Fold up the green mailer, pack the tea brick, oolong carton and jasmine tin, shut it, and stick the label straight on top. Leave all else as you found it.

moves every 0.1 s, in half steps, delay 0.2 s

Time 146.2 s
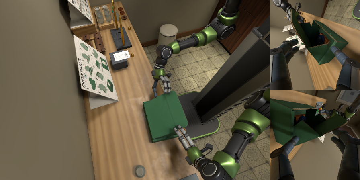C561 R529674340505526404545413479091t500446646i512555647m488553647e615629417 L548675283466539586531591471090t500554645i512447647m488447647e623630301

R500494510 L489504517531502517500
R499486524i500498500 L482506509519500511500
R500474536502504498500 L478508503
R500460540504510494500i500498500 L482512501
R501444528509520486500 L488514501
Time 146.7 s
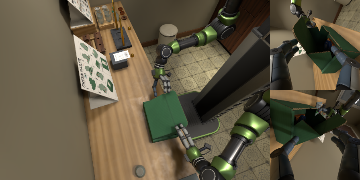C561 R529673342505526404545413479090t500446646i512554647m488553647e616629417 L546675287464515592520598492090t500554645i512447647m488447647e620630298

R500428510515532477500 L496510500500500500500i500501500
R502420496521540471500
R501416488523544469500
R499416486523546469500 Lt500503500i500503500
R497418486521548469500 Lt500504500
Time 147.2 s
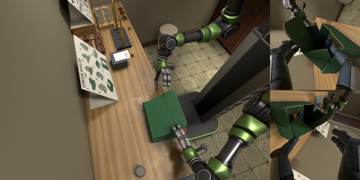C561 R529660345491535407527411464090t500446646i512553647m488553647e620628419 L544677287464514592520598493089t500551646i512445646m488447647e618630296

R495422488521546469500 Li500504500
R496430490519540471500 Lt500505499
R498446494515530477500 Lt500506499
R500468496509518486500 Li500504500
Lt500507499
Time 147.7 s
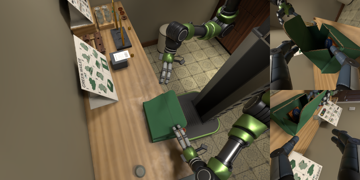C561 R527645343473552419494415447090t500446646i512553647m488553647e611629419 L544677287464514592520598493088t500552646i512446646m488447647e618630296

R500494500 Li500505501
Lt500507499
Lt500508499
hold
Lt500508499
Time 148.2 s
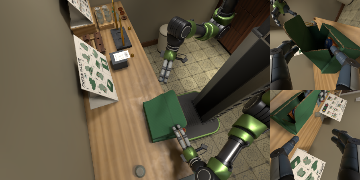C561 R527642343471556422487417445090t500446646i512553647m488553647e609630418 L544677287464514592520598493089t500553646i512447647m488447647e618630296

R502500496t500504500i500496500m500496500 Lt500508499
R507500480502504500500t500512500i500488500m500489500
R512502455502508498500i500488500m500489500 Lt500509499
R520504419506514494500t500512500i500488500m500488500
R527508391508518492500t500512500i500488500m500488500
R532508370508520490500t500507500i500494500m500493500 Lt500509498
R533510362508522490500t500506499i500495499m500495499
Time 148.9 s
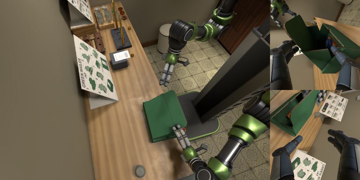C561 R529643334468558425483419444063t500460646i512539647m488540647e603630416 L544677287464514592520598493089t500553646i512447647m488447647e618630296

R535508360508522490500t500503500i500497500m500497500
R536510366510520490500t500506499i500496500m500495500
R533512390508518490500t500514496i500489498m500489498
R530516420503516486500t500503500i500498500m500498500
R530526453499518480500t500496501 Lt500510498
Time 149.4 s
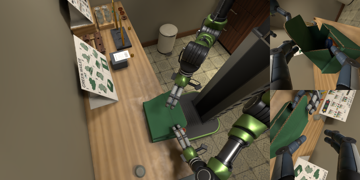C561 R535646307461565435468424443044t500470645i512531646m488531647e592629399 L544677287464514592520598493089t500553646i512447647m488447647e618630296

R531538476497518474500
R530546493496522468500t500496501
R528548501494524462500 Lt500511498
R522548507494528458500
R519548513492530454500 Li500499500
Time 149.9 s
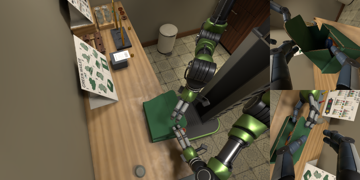C561 R541653298463571440449431449044t500469645i512530646m488530647e590629395 L544677287464514592520598493089t500553646i512448647m488447647e618630296

R513548515492532450500t500499500 Li500497500
R507552514492532450500
R499556512492532452500t500496501 Lt500511498
R492562510492530458500t500493501
R486562507491524478500t500490502
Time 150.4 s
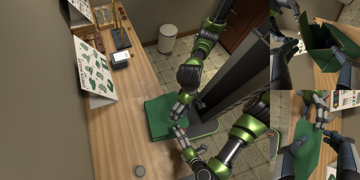C561 R544662300476578442419451467038t500474644i512530646m488530647e589629397 L544677287464514592520598493090t500554646i512448647m488447647e618630296

R480558503492516500500t500489502
R474550499t500489502
R466538496t500493502
R472524495500500502500 Lt500511498
R484508497t500500501
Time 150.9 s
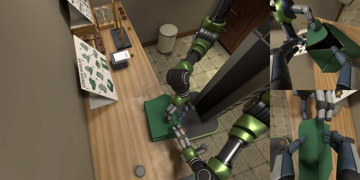C561 R541673301477578441411459481048t500464646i512530646m488530647e589629399 L544677287464514592520598493090t500554646i512447647m488447647e618630296

R502488500500500498500t500502500
R514474503502500494500t500504500
R516464503505500482500t500505499 L502502502
R510460502506500468500t500505499 L504498504t500512497
R504466502506500468500t500505499 L512494505
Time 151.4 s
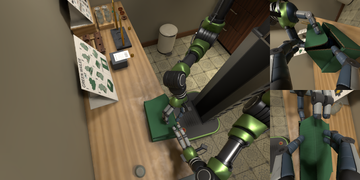C561 R540672301479579442409462481050t500463646i512530646m488530647e588629398 L544677287464514592520598493090t500554646i512447647m488447647e618630296

R500476502505500474500t500502500 L522490507
R502486502503498484500t500505499i500497500m500497500 L534490508t500509498
Rt500508498i500495499m500494499 L542490508t500506499
R502496502t500502500i500501500m500501500 L538492504t500503500
L530492497t500501500
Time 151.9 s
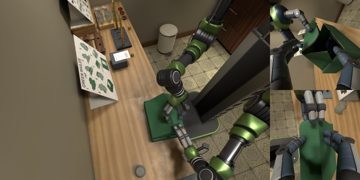C561 R541667301494583445404480480044t500468645i512529646m488529647e583627393 L547675287464514592520598493097t500561644i512447647m488447647e622630299

Rt500497501 L521494477t500494501
L520496453t500492502
Rt500498500 L521498435t500493502
L520498427t500496501
L513498441498502500500t500498500
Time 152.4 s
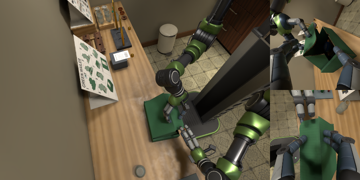C561 R541667301495583445404481480044t500469645i512530646m488530646e583627393 L552674283464514592520598493093t500557645i512447647m488447647e621630298

L496498462494504500500
L459500482484512503500
L422502492474520507500
L388504495466528510500
Rt500499501 L370504496460532510500
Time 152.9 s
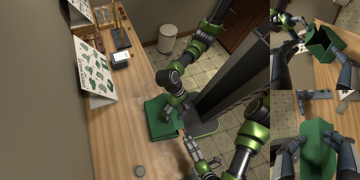C561 R541667301495583445404481480045t500468645i512530646m488530646e583627393 L551674273467518593519597488090t500554645i512447647m488447647e615629290

L362506497456534510500
L362506497454534510500
Rt500501500 L364508497456534510500
L372508496458532510500
L398506497466526510500
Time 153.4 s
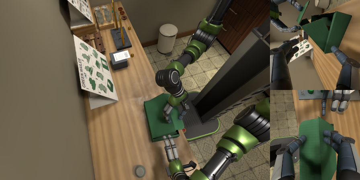C561 R541667301495583445404481480046t500467646i512530646m488530646e583627393 L524677272487542590505591458090t500554645i512447647m488447647e596622281

L430504497474518507500
L464502500
Rt500502499
L496498502
hold
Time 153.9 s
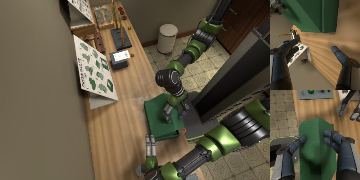C561 R541667301495583445404481480046t500467646i512530646m488530646e583627393 L507679270498558581493581442090t500554645i512447647m488447647e583616279

hold
Rt500501500
hold
L500498506
L499504520498502500500
L496510540498504500500
L489520573496508502500
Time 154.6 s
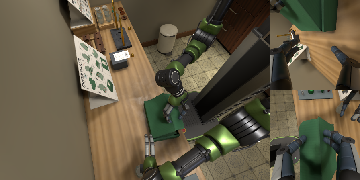C561 R541667301495583445404481480045t500468645i512530646m488530646e583627393 L507679271498559581493581441090t500554645i512447647m488447647e583616279

L485528597496510502500
L485532607496510502500
L489532601496510502500
L500524578
R502500502500500502500 L515516555
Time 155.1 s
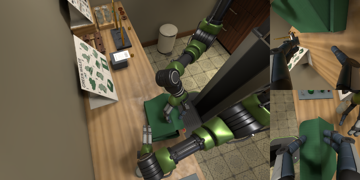C561 R541667301495583445404481480045t500468645i512530646m488530646e583627393 L504684287502561579489579440090t500554645i512447647m488447647e583618287

R502502502500502504500 L532512541
R502506500498502508500t500501500 L540508532
R502514500497504518500t500501501 L539508526500500500500
R500520500493504530500 L533506520
R496526500494504536500
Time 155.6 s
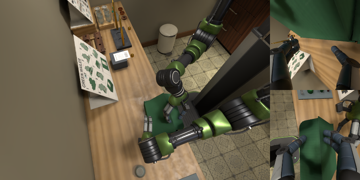C561 R541668301492583445404478481044t500469645i512530646m488530646e585628394 L509687297503562579487578439090t500554645i512447647m488447647e590622292

R492530500494504534500
R486534499495504524500
R482536497497502514500
R486536499497502514500t500501499
R498538500497500520500
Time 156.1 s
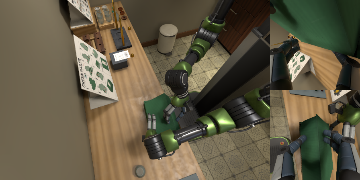C561 R539673301474578442410459484045t500468646i512530646m488530647e589629399 L512688299503562579487578439090t500554645i512447647m488447647e592623293

R510540504495500526500
R518538505495500526500t500502500
R518534505495500520500
R518530505497500514500m500499500
Lt500499500
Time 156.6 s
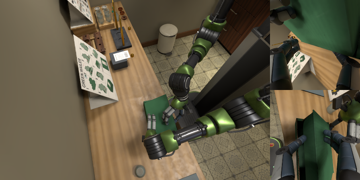C561 R540681300464572440417446486046t500468645i512530646m488532647e594630404 L512688299503562579487578439090t500554645i512447647m488447647e593623293

R508512502m500497500
Rm500496500
Rm500495500
R500502502
Rt500503499m500494499
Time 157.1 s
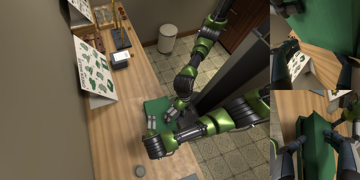C561 R541684301460569440420442486047t500468646i512530646m488534647e595630405 L512688299503562579487578439090t500554645i512447647m488447647e592623293

Rm500493499
Rm500493499
R504502502502500496500m500492499
R508500502503500488500t500504500 Lt500499501
R514502503505500474500m500491499
R522504505506500458500
R524510505508500450500m500490498 L500498502
R522518505510500449500t500504499m500489498 L496496502
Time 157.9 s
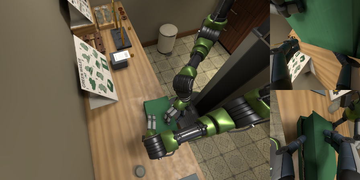C561 R542684301466573441415449485047t500467646i512530646m488534647e593630403 L512688299503562579487578439090t500554646i512447647m488447647e593623293

R518526503508500456500m500489498 L490486496500496498500t500501499
R512530503506500466500 L483468487502488496500
R508526504505500476500t500501500 L481444475506476494500
R504516502t500498500m500496499 L486420463510462492500
R504508502502500492500t500497501m500498500 L492414460512458489500
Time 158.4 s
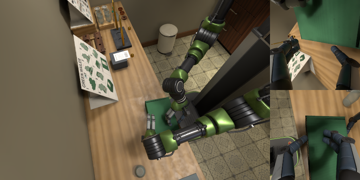C561 R546689302489583445404477484039t500471645i512530646m488526646e588629397 L510685298501561579491579439090t500554645i512447647m488447647e591623292

R506510504t500497501m500499501 L498424464510462490500
Rm500500501 L499446474508472492500
Rm500500501 L499470486
Rm500500502
Rm500501502
